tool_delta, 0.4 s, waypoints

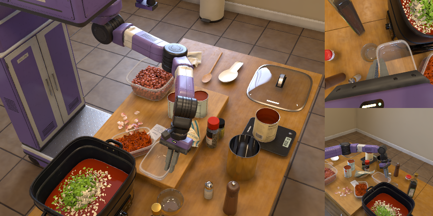R -20 1163 885, -24 93 -29, -87 -7 49, 8. Camera 1329, -3 69 72, 100 4 0

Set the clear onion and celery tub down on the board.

R449507541494499515492
